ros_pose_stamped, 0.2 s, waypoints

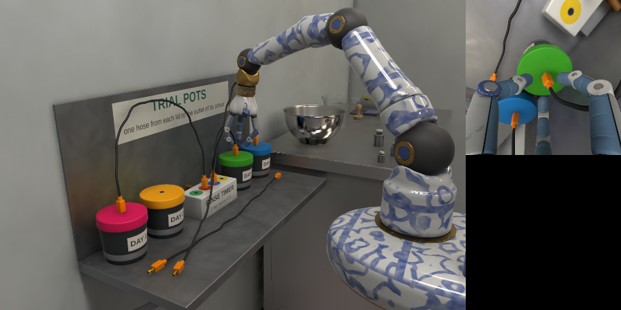R 607 -204 162, 16 0 -99, 99 5 16, 39, tips 0 -26 147, 26 15 146, -22 13 147. Base. Camera 1 855 484, 49 -82 -29, -86 -51 -2
pose: {position: {x: 0.6075, y: -0.2045, z: 0.1623}, orientation: {x: 0.687, y: 0.722, z: 0.055, w: 0.056}}
gripper: {position: 0.0389}
thumb: {thumb_x: 0.0000, thumb_y: -0.0260, thumb_z: 0.1468}
index: {index_x: 0.0264, index_y: 0.0152, index_z: 0.1461}
middle: {middle_x: -0.0225, middle_y: 0.0132, middle_z: 0.1465}
base: {forward: 0.0000, left: 0.0000, turn_left: 0.000}

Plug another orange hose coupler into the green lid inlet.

pose: {position: {x: 0.5752, y: -0.1793, z: 0.1712}, orientation: {x: 0.684, y: 0.725, z: 0.058, w: 0.052}}
gripper: {position: 0.0388}
thumb: {thumb_x: 0.0000, thumb_y: -0.0258, thumb_z: 0.1465}
index: {index_x: 0.0254, index_y: 0.0152, index_z: 0.1471}
middle: {middle_x: -0.0226, middle_y: 0.0129, middle_z: 0.1464}
base: {forward: 0.0000, left: 0.0001, turn_left: 0.000}
